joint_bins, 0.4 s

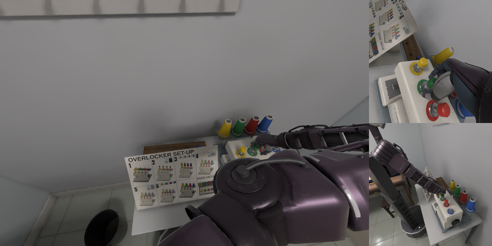R joints 58 136 -119 107 2 24 69, 83 -515 251, 0 0 -100, 100 -4 0, 19, tips 13 18 104, 12 62 105, 5 37 58, -8 34 51, -18 33 46. Torso joints 769. Base. Head -45 46. Camera 105 -60 751, 49 -49 -72, -71 -71 0

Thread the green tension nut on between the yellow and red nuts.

125 112 134 100 132 143 134 56 128 128 128 129 127 128 128 128 128 128 128 128 128 128 129 128 128 128 128 128 128
